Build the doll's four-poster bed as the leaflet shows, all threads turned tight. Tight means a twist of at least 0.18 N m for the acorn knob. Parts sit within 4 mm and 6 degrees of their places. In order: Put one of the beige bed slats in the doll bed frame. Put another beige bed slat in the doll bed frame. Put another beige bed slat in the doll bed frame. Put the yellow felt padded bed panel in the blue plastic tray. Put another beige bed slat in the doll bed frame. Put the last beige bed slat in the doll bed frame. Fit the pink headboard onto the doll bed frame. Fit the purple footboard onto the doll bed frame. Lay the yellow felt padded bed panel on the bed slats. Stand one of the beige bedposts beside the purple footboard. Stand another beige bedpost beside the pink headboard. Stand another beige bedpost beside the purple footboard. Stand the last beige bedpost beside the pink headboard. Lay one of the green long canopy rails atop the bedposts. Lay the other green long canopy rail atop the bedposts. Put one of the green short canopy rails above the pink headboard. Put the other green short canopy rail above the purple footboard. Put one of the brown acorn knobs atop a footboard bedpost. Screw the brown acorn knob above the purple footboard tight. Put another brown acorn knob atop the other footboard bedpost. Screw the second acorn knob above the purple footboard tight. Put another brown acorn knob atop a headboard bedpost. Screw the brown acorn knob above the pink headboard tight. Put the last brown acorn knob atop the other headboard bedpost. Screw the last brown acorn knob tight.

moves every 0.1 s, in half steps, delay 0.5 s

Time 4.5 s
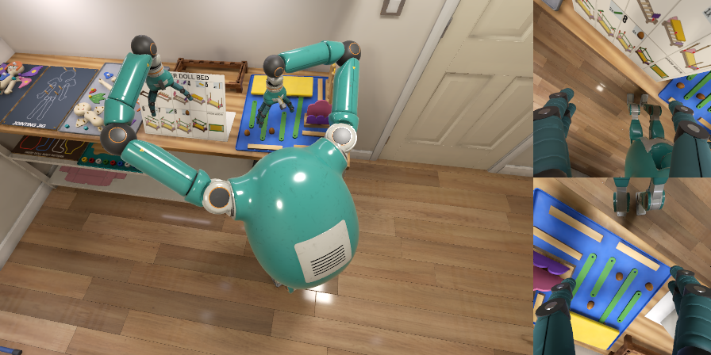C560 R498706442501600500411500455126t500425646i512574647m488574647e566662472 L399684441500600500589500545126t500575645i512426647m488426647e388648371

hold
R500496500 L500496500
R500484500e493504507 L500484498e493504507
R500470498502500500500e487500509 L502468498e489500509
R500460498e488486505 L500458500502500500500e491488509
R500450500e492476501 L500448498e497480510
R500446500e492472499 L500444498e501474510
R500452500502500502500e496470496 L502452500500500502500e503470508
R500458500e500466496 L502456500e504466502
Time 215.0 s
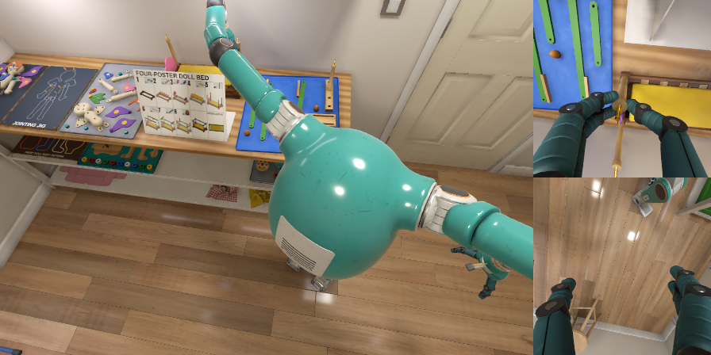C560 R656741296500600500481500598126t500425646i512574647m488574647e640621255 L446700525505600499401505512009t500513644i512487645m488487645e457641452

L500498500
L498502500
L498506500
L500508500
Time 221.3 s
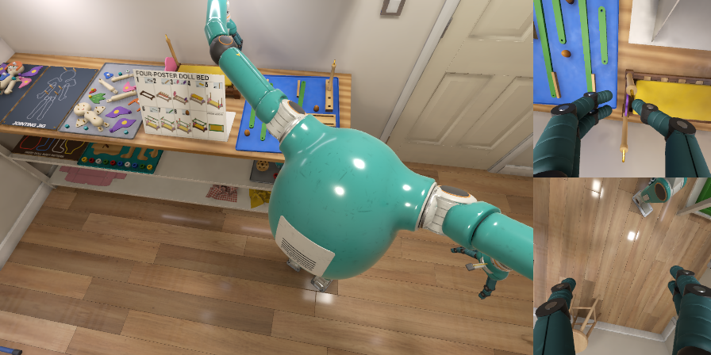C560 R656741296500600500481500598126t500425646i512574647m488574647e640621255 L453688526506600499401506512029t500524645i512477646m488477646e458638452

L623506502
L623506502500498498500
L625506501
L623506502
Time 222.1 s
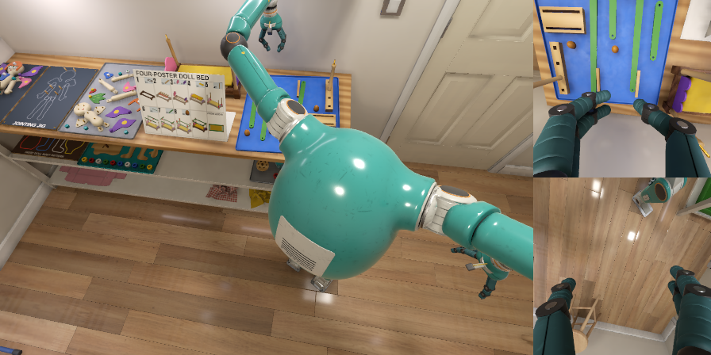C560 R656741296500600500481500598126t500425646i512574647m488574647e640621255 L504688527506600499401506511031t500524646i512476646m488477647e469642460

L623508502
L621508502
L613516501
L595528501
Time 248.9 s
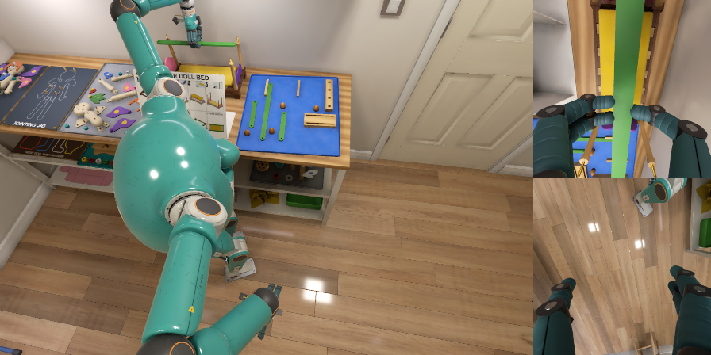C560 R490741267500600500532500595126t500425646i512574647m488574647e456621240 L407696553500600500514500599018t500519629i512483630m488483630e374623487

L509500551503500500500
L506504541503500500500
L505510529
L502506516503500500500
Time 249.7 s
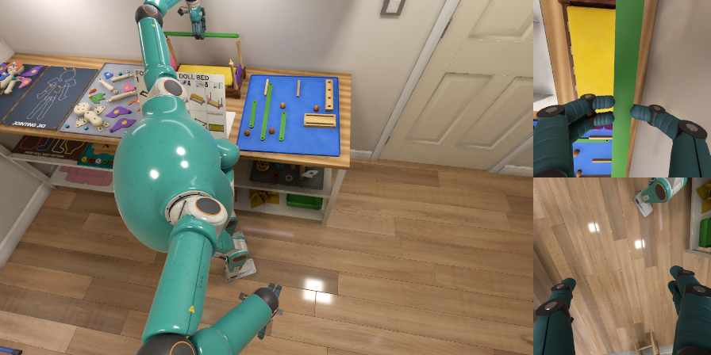C560 R490741267500600500532500595126t500425646i512574647m488574647e456621240 L410697571500600503514497599018t500519629i512483630m488483630e388636498

L500504500
L500506500
L500506500
L502508499
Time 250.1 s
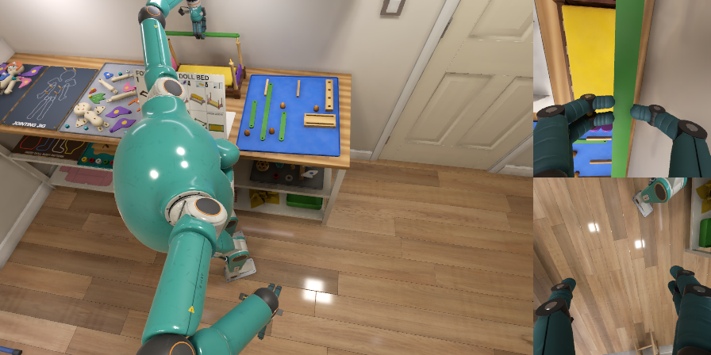C560 R490741267500600500532500595126t500425646i512574647m488574647e456621240 L410697572499600504514496599018t500519629i512483630m488483630e389636498

L502508499
L500508500
hold
hold
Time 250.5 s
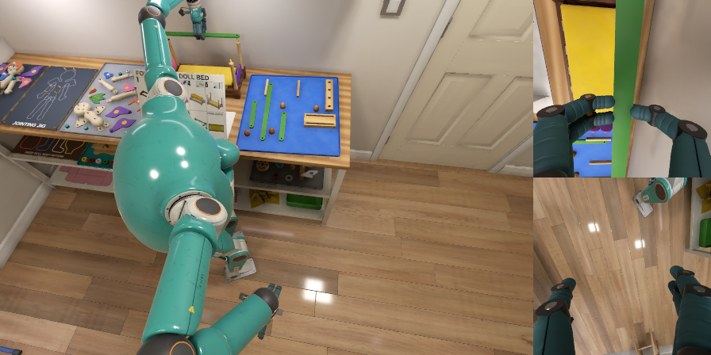C560 R490741267500600500532500595126t500425646i512574647m488574647e456621240 L410698572499600504514496599018t500519629i512483630m488483630e389636498

hold
L500520500
L500538500
L500530500
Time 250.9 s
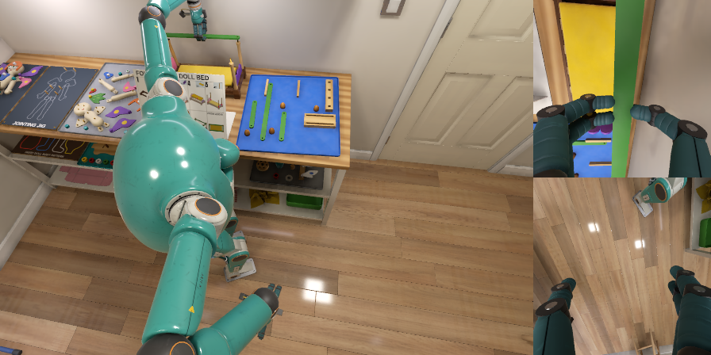C560 R490741267500600500532500595126t500425646i512574647m488574647e456621240 L410700572499600504514496599018t500519629i512483630m488483630e389637499

hold
hold
Lt500487493i500511495m500512494
L500500500t500495498i500504499m500504499
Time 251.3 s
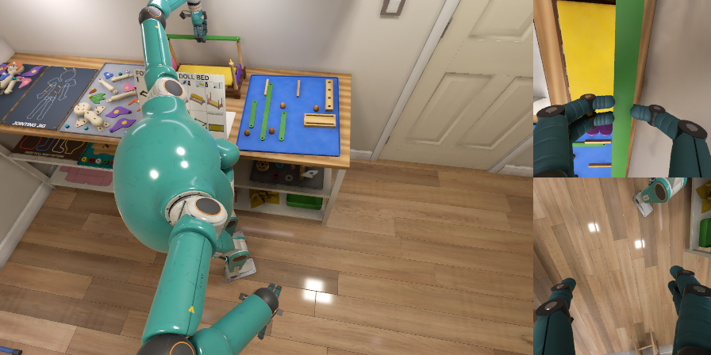C560 R490741267500600500532500595126t500425646i512574647m488574647e456621240 L410705572499600504514496599018t500519629i512483630m488483630e389638499

Lt500501500i500499500m500499500
L502496499t500502500i500498500m500498500
L506476498500504500500t500503500i500497500m500497500
L517456492500508500500t500504500i500496500m500496500
L540456477500518500500t500506500i500494500m500494500
L567470462500530500500t500504500
L590486449500542500500
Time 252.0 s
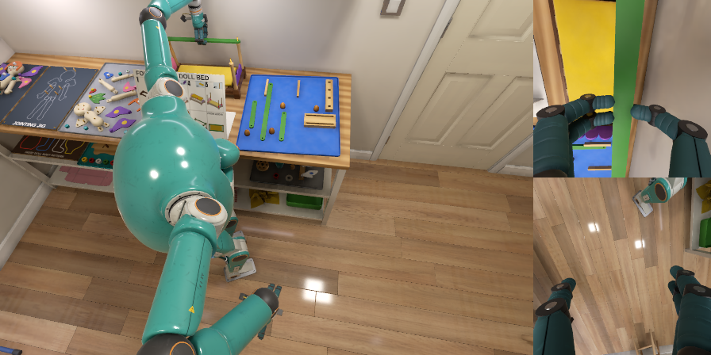C560 R490741267500600500532500595126t500425646i512574647m488574647e456621240 L410705572499600504514496599020t500520629i512482630m488482630e389637499

L602494440498548501500m500498500
L606500432498550501500
L604502428500552500500
L599502425500552500500
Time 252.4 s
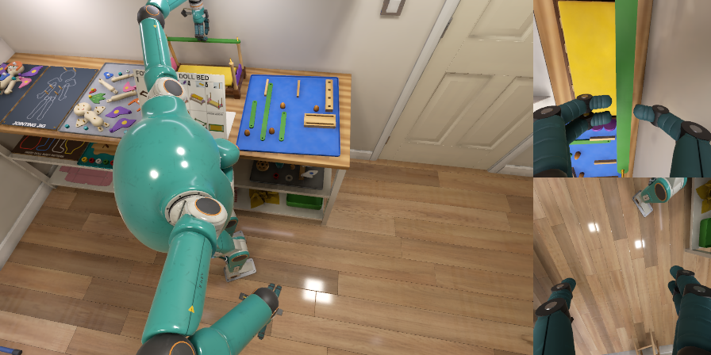C560 R490741267500600500532500595126t500425646i512574647m488574647e456621240 L416697569500600504524496597030t500525629i512478630m488478630e387634497

L595502420498552501500
L591510418498552501500
L587520416498550501500e533512510
L575542417497546500500e533514510
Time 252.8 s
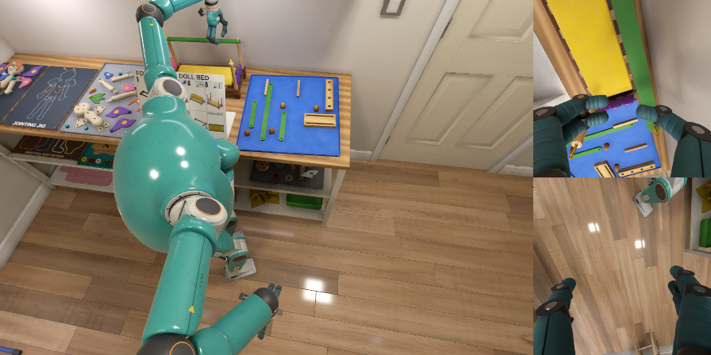C560 R490741267500600500532500595126t500425646i512574647m488574647e456621240 L438696555500600503556497583033t500526629i512476630m488475630e389634498

L567562419497542500500e533520510
L555582423498538501500e536526511
L550586424498536501500
L546588425497536500500
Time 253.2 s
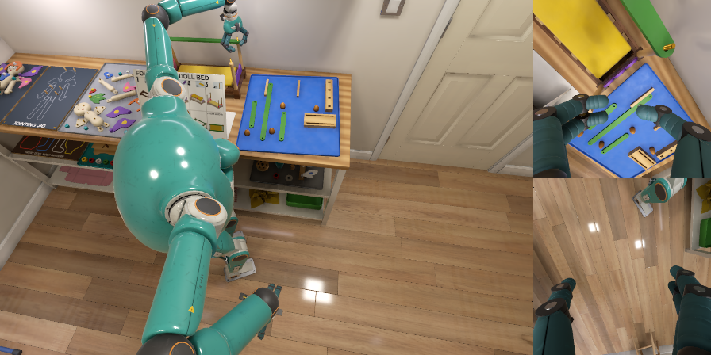C560 R490741267500600500532500595126t500425646i512574647m488574647e456621239 L459698538500600503584498554034t500526629i512476630m488475630e395637500

L545590423497536500500
L543588427499534498500
L541584431499532498500
L530572450500524500500
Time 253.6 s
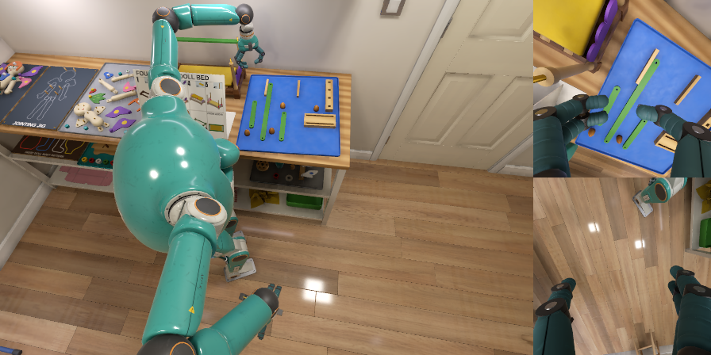C560 R490741267500600500532500595126t500425646i512574647m488574647e456621239 L473712521500600502597500526034t500526629i512476630m488475630e403642502

L517556469500514500500
L508532487
L502510496
hold
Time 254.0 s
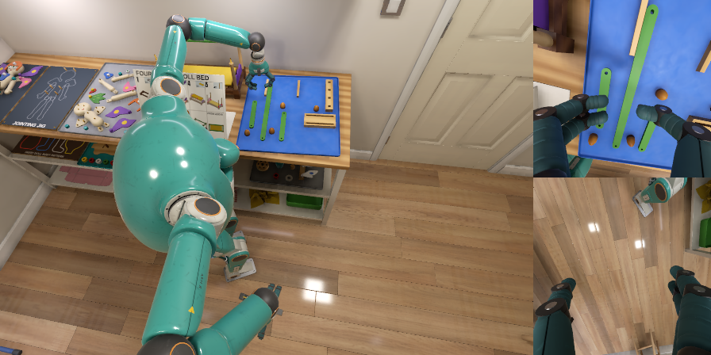C560 R490741267500600500532500595126t500425646i512574647m488574647e456621239 L483732505500600501600500499034t500526629i512476630m488475630e413652504

hold
Lt500497500i500501500m500501500
Lt500492498i500505499m500505499
Lt500497500i500501500m500502500
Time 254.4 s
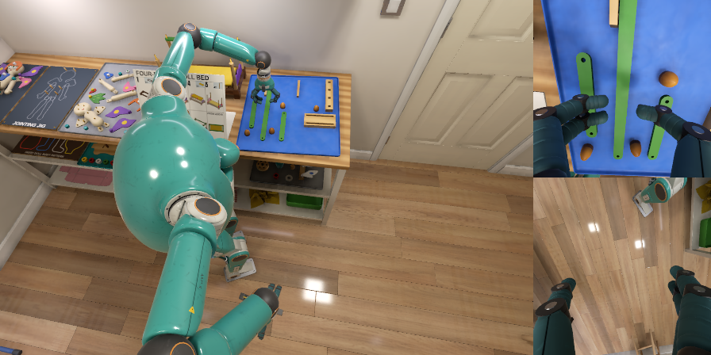C560 R490741267500600500532500595126t500425646i512574647m488574647e456621239 L486742499500600500599500490034t500526629i512476630m488475630e417657503

Lt500493497i500506498m500506498
Lt500501500i500501500m500501500
Lt500496498i500505498m500505498
Lt500504502i500498501m500498501
hold
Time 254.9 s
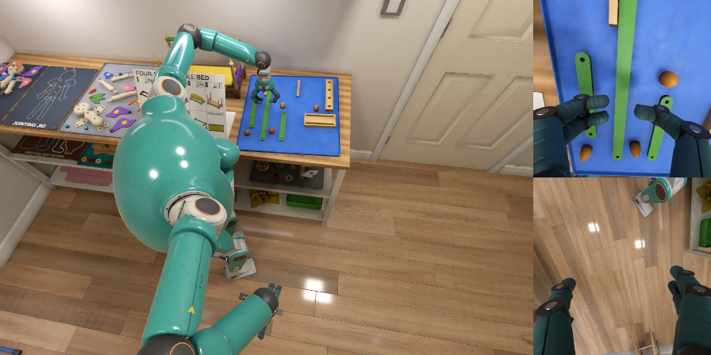C560 R490741267500600500532500595126t500425646i512574647m488574647e456621239 L486742499500600500600500490026t500521628i512478630m488478630e416657504

Li500497502
L500512500
L500530503
L500546503
L500552503
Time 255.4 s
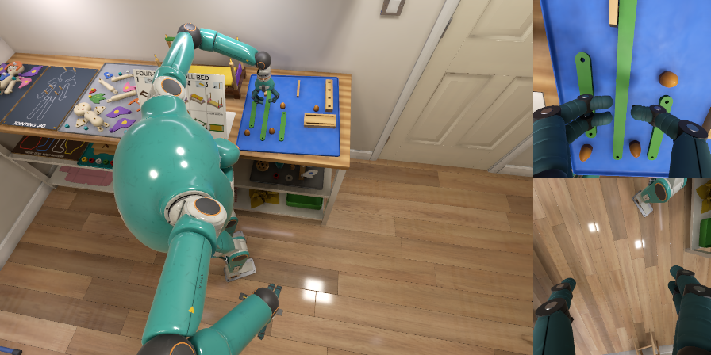C560 R490741267500600500532500595126t500425646i512574647m488574647e456621239 L486742499500600500600500490023t500520628i512480629m488480629e416657504

L501550504
L500544503
L501532502
hold
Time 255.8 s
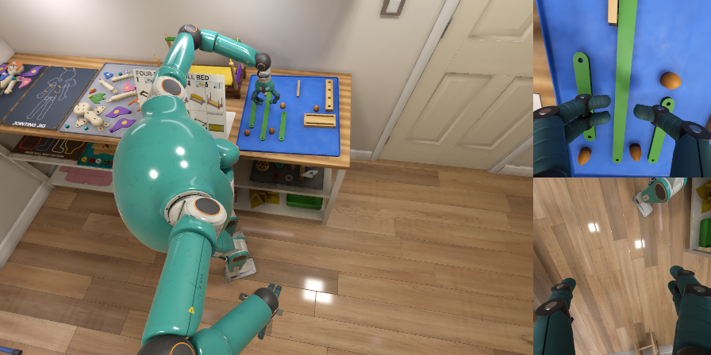C560 R490741267500600500532500595126t500425646i512574647m488574647e456621239 L486746499500600500600500490028t500523629i512478631m488478630e418659503

hold
hold
Lt500494500i500504500m500504500
Lt500493500i500505500
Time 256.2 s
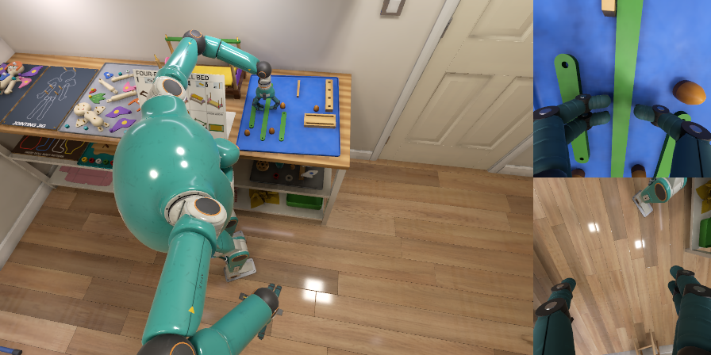C560 R490741267500600500532500595126t500425646i512574647m488574647e456621239 L486756500500600500600500490028t500523629i512478631m488478630e420665503

Lm500505500
Lt500501500i500502500m500500501
Lt500495497i500505498m500505498
Lt500488492i500511494m500511494
Lt500482489i500514492m500515492
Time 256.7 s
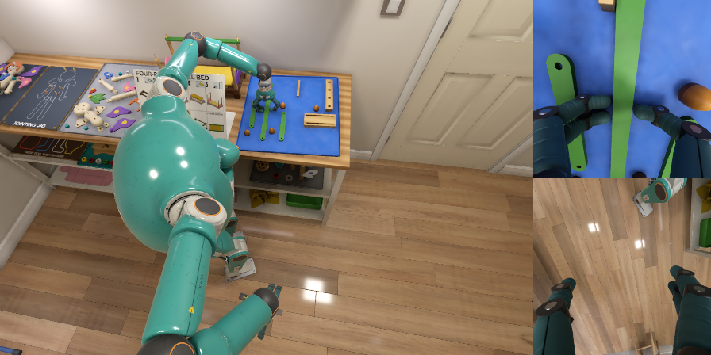C560 R490741267500600500532500595126t500425646i512574647m488574647e456621239 L486757500500600500600500490022t500519629i512480630m488480630e420665503

Lt500484490
Lt500483489i500514493m500514493
hold
hold
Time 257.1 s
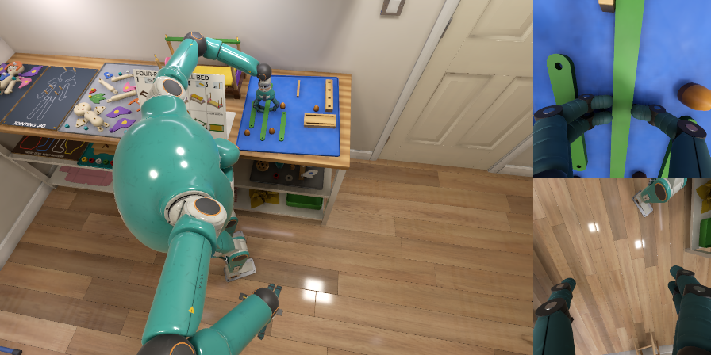C560 R490741267500600500532500595126t500425646i512574647m488574647e456621239 L486757500500600500600500490019t500518629i512482630m488482630e420665503

L500496500
L500488500
L500464503
L499438506500496500500
L500416520498486501500e485452504
L502402536498476501500
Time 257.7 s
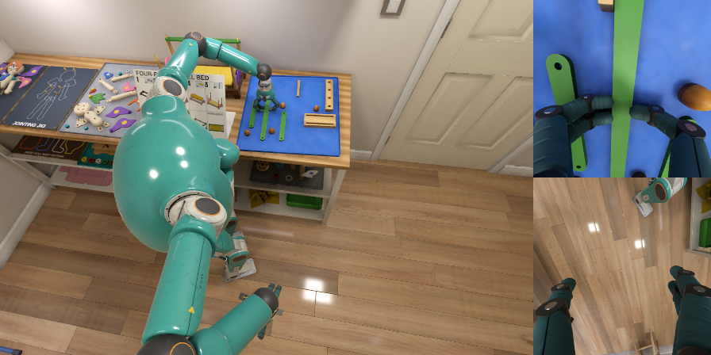C560 R490741267500600500532500595126t500425646i512574647m488574647e456621239 L486757500500600500600500490018t500517629i512482630m488482630e420665503

L506396554500466500500
L507394565500458500500
L508398570498454501500
L509398571500452500500
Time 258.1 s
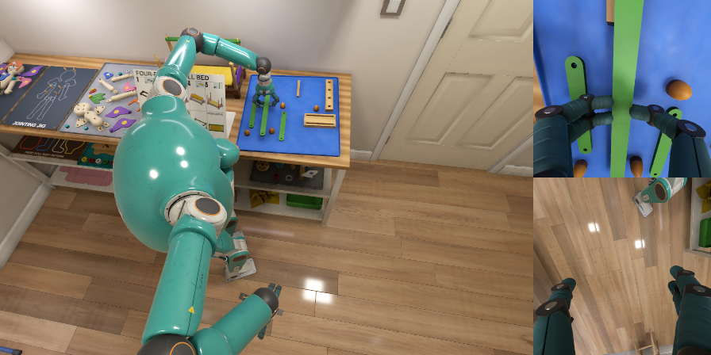C560 R490741267500600500532500595126t500425646i512574647m488574647e456621239 L486744502500600500600500495018t500517629i512482630m488482630e417658504

L509398574501452502500
L509400574501452502500
L509414571500452500500
L509428571500454500500
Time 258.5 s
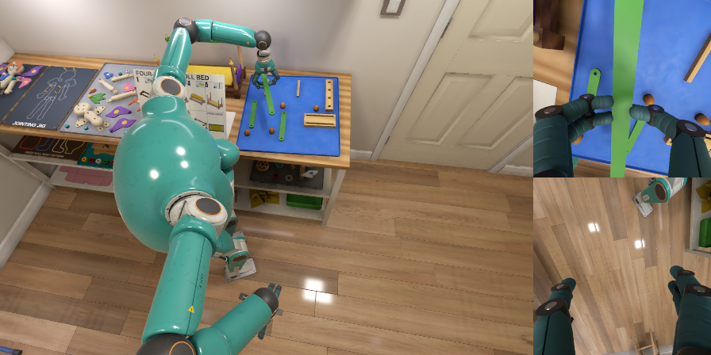C560 R490741267500600500532500595126t500425646i512574647m488574647e456621240 L488722515500600500597500524018t500517629i512482630m488482630e415649503

L509442571501454502500
L508454567501456502500
L504474542502474499500
L501492514502492499500
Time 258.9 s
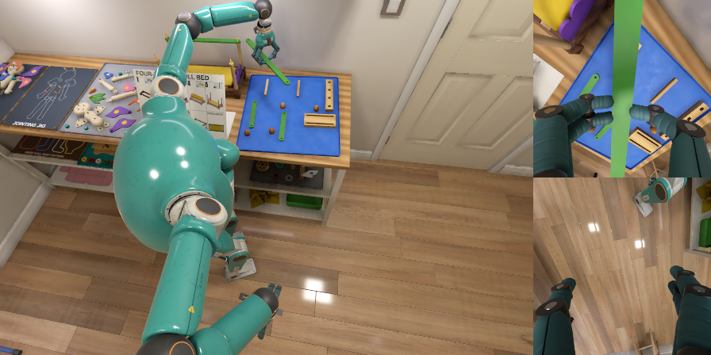C560 R490741267500600500532500595126t500425646i512574647m488574647e456621240 L489701531500600500582500558018t500517629i512482630m488482630e420645502

hold
L500500500501500502500
hold
hold
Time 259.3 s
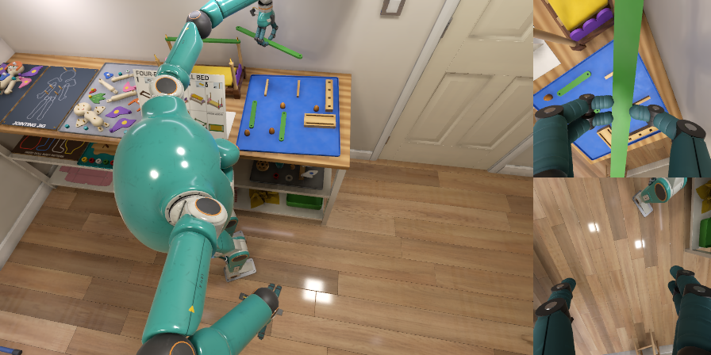C560 R490741267500600500532500595126t500425646i512574647m488574647e456621240 L491691543500600499562500578018t500517629i512482630m488482630e431644500

B500500501
B501499508
B503497520
B505495535
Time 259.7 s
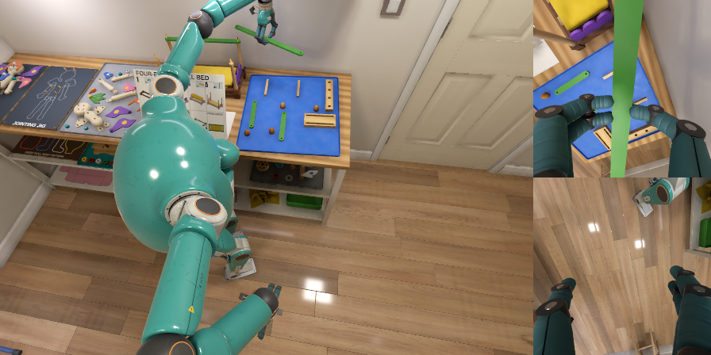C560 R490741267500600500532500595126t500425646i512574647m488574647e456621240 L491691544500600500562500579018t500517629i512482630m488482630e431644500

B507494548
B509493559
B510491566
B511491571
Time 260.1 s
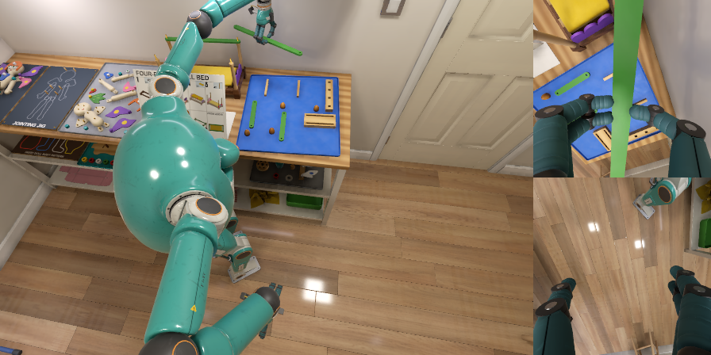C560 R493741269500600500530500595126t500425646i512574647m488574647e460621240 L486691545500600500559500580018t500517629i512482630m488482630e428644500

B511491573
B511491571
B510492566
B508493558
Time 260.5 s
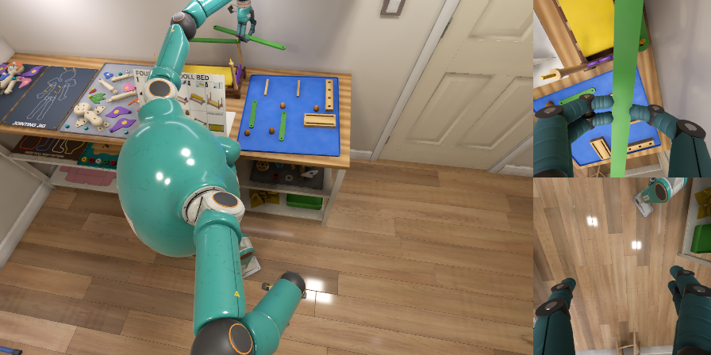C560 R513741281500600500513500599126t500425646i512574647m488574647e485621247 L459691552500600500545500589018t500517629i512482630m488482630e410644497

B507494548
B505495535
B503497521
hold
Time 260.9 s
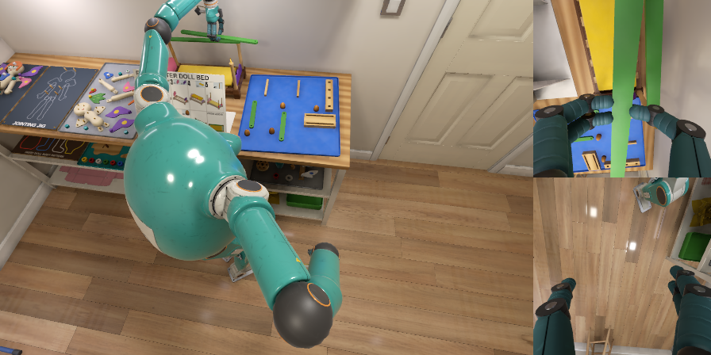C560 R535741301500600499492500600126t500425646i512574647m488574647e515621262 L425691554500600500525500597018t500517629i512482630m488482630e388644490

hold
hold
hold
hold
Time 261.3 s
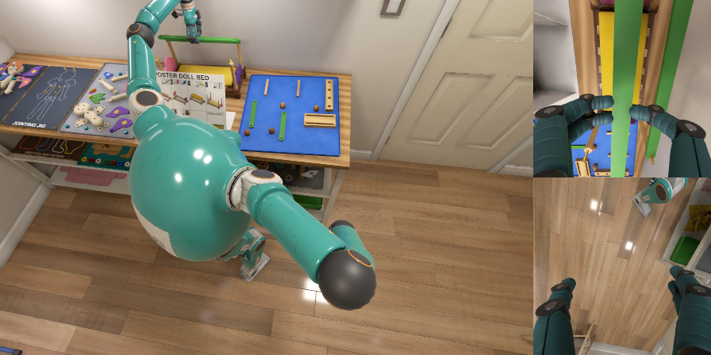C560 R544741313500600499481501598126t500425646i512574647m488574647e529621272 L406691552500600500514500599018t500517629i512482630m488482630e377644484

L496520502
L493538505502498500500
L494530503
hold
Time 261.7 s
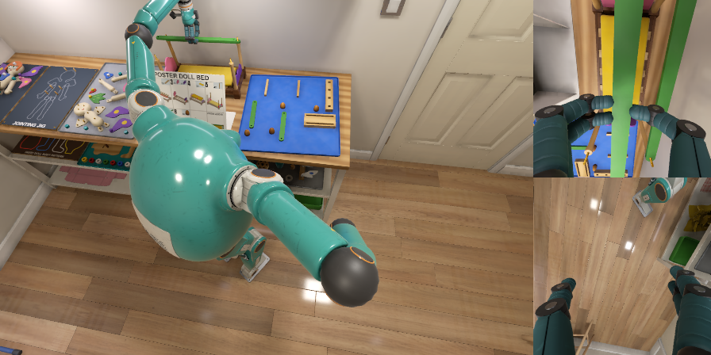C560 R544741313500600500481500598126t500425646i512574647m488574647e528621272 L406691552500600500514500599018t500517629i512482630m488482630e377644484

hold
L500500500
hold
hold
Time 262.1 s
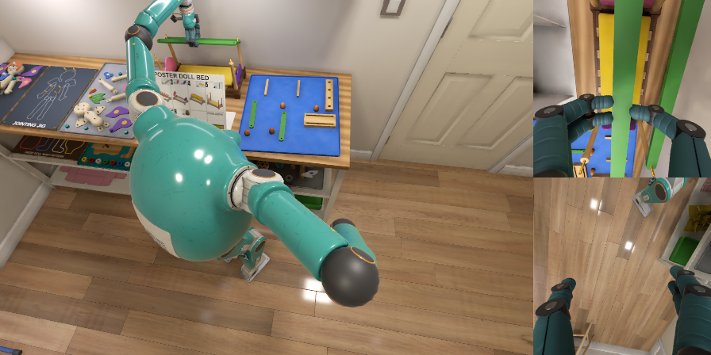C560 R544741313500600500481500598126t500425646i512574647m488574647e529621272 L405696553500600501513499599018t500517629i512482630m488482630e375646484

L500500502
hold
L500500500
hold
hold
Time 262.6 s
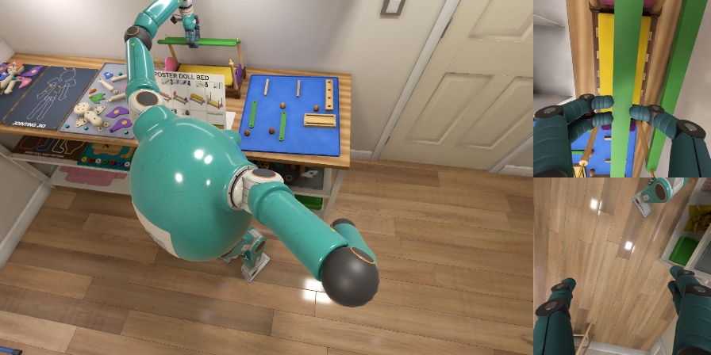C560 R544741313500600500481500598126t500425646i512574647m488574647e529621272 L405696553500600501513499599018t500517629i512482630m488482630e375646484

L497500480
L495500458502500500500
L491500447
L491500445502500500500
L491502445
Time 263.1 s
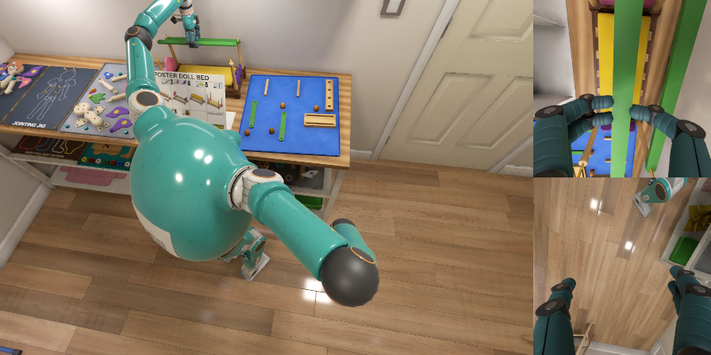C560 R544741313500600500481500598126t500425646i512574647m488574647e529621272 L405696553500600501513499599018t500517629i512482630m488482630e375646484

L491502449502500500500
L493506459
L496510470
L498508484
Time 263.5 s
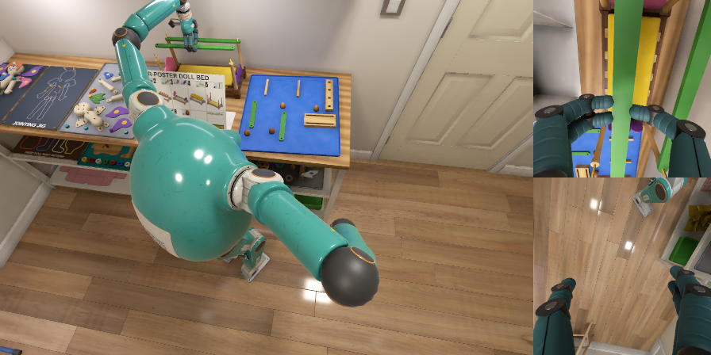C560 R544741313500600500481500598126t500425646i512574647m488574647e529621272 L403696543500600503513497599018t500517629i512482630m488482630e362643479

hold
hold
hold
hold
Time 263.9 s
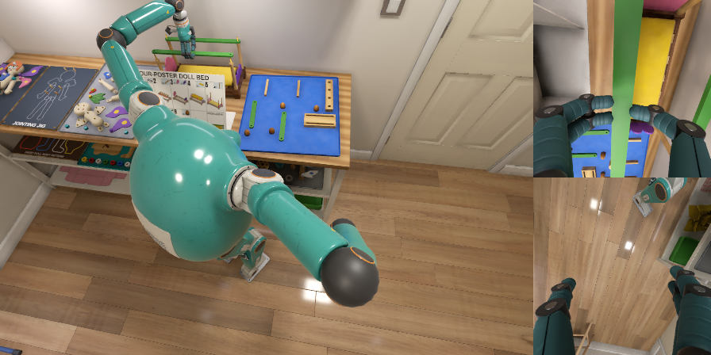C560 R544741313500600500481500598126t500425646i512574647m488574647e529621272 L402698533500600504513496599018t500517629i512482630m488482630e354641474

L500498500
L502498500
hold
L500498500
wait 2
L500502500
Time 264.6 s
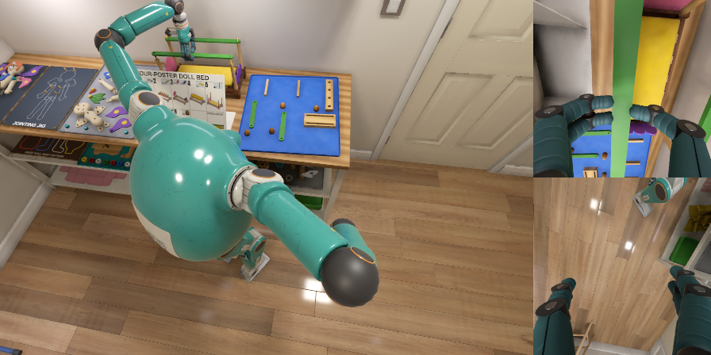C560 R544741313500600500481500598126t500425646i512574647m488574647e529621272 L402698533500600503513497599018t500517629i512482630m488482630e354641474

L500506500
L500508500
L500508500
L500508500
L500500500
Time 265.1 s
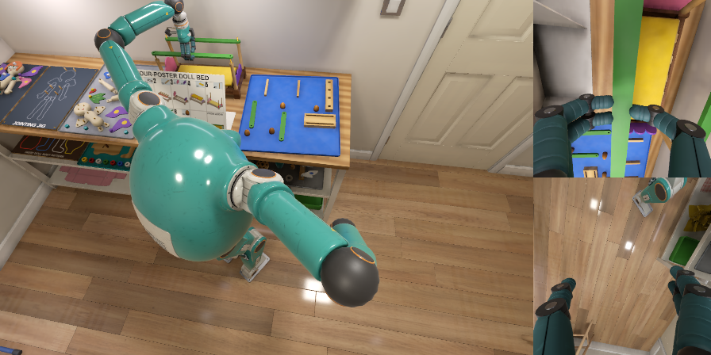C560 R544741313500600500481500598126t500425646i512574647m488574647e529621272 L402698533500600504513496599018t500517629i512482630m488482630e354641474

hold
hold
hold
hold
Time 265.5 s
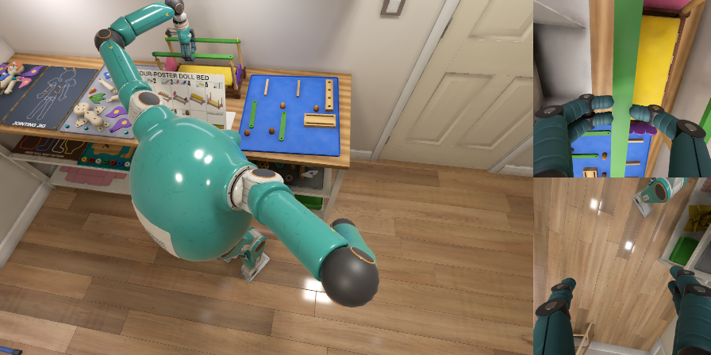C560 R544741313500600500481500598126t500425646i512574647m488574647e529621271 L402699533500600504513496599018t500517629i512482630m488482630e354641474

hold
L500496500
L498494498
hold
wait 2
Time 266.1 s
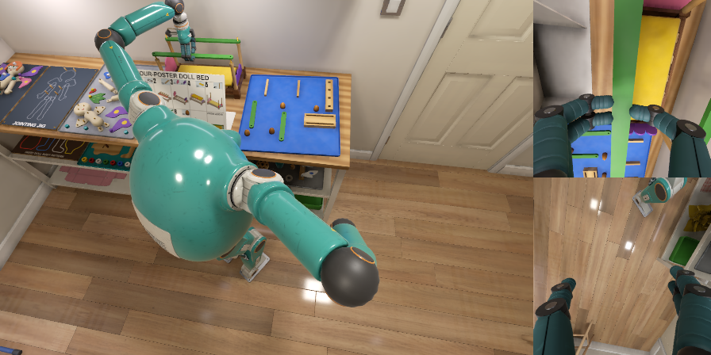C560 R544741313500600500481500598126t500425646i512574647m488574647e529621272 L402699533500600504513497599018t500517629i512482630m488482630e354641474

hold
L500502502
L498504502
L498506500
L500506500
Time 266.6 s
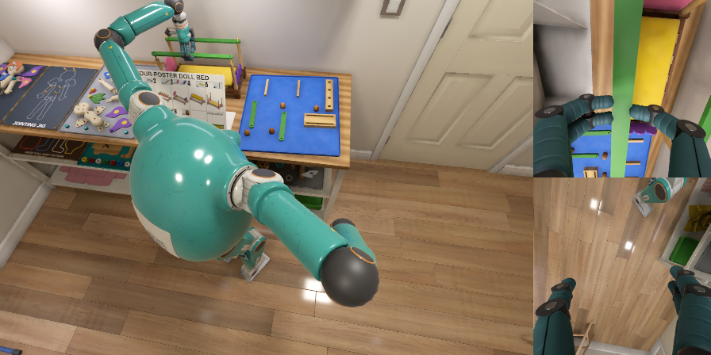C560 R544741313500600500481500598126t500425646i512574647m488574647e529621272 L402698533500600504513497599018t500517629i512482630m488482630e354641474

L500506500
L500506500
L500508500
L500508500
hold
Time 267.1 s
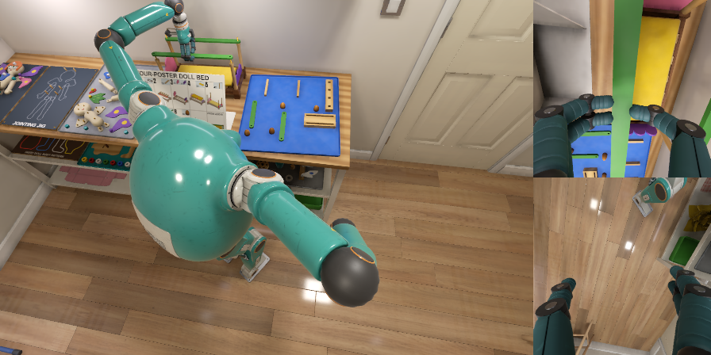C560 R544741313500600500481500598126t500425646i512574647m488574647e529621272 L402699533500600504513496599018t500517629i512482630m488482630e354641474

hold
hold
L502518500
L500536500
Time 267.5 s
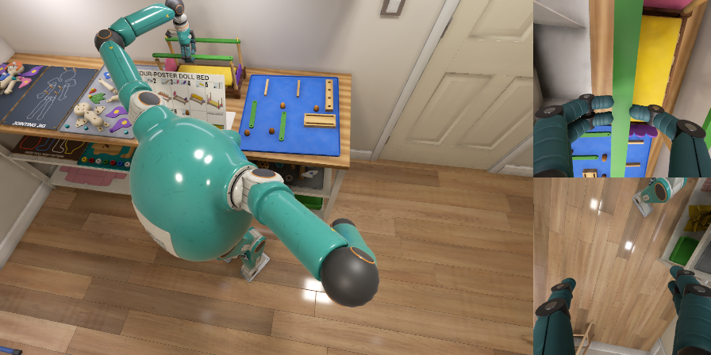C560 R544741313500600500481500598126t500425646i512574647m488574647e529621272 L402701533500600503513497599018t500517629i512482630m488482630e354641474

L500530500
hold
hold
hold
Lt500487492i500511495m500511495
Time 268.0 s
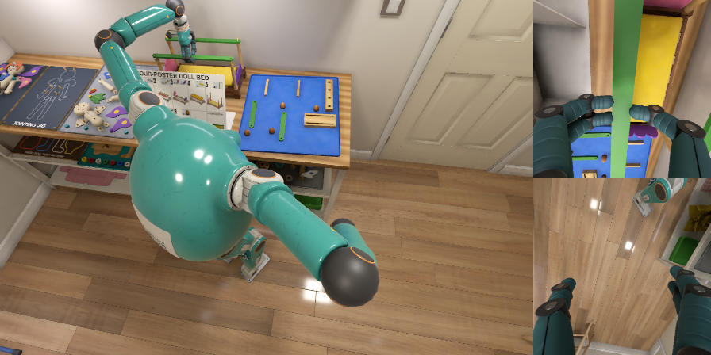C560 R544741313500600500481500598126t500425646i512574647m488574647e529621272 L402703533500600504513497599018t500517629i512482630m488482630e354642474

L500502500t500495498i500504499m500504499
L500500500t500501500i500499500m500499500
L500496500t500502500i500498500m500498500
L500476500t500503500i500497500m500497500
L500452500t500504500i500496500m500496500
L500436500t500506500i500495500m500495500
L498436500
